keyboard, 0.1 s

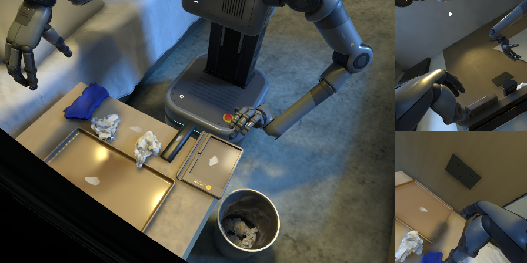R -321 457 475, 0 100 0, -49 0 -87, 96, tips 17 -13 122, 29 106 124, 6 107 125, -18 107 121. L 146 681 461, -62 0 -78, -1 100 1, 34, tips 17 -23 123, 26 -72 125, 6 -74 125, -15 -73 121. Camera 696, 4 83 56, 100 -5 0

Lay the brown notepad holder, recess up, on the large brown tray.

L> z2
